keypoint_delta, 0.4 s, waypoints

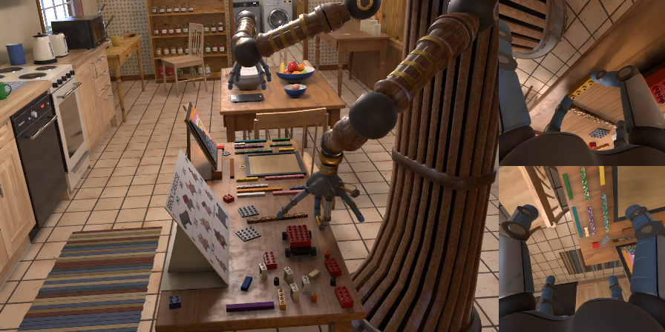R -18 524 2236, 0 100 0, -83 0 -56, 195, tips 0 -110 179, 109 0 179, 0 109 179, -109 0 179. L 205 815 1419, -13 99 -1, 6 0 -100, 57, tips 0 37 178, 141 0 162, 0 -40 178, -139 0 163. Base. Camera 1598, -2 39 92, 100 4 0

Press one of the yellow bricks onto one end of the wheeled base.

R500500500t500500500i500500500m500500500r500500500 L500488500500500514502500484t500481491i487500508m500528487r512500508 B500500500
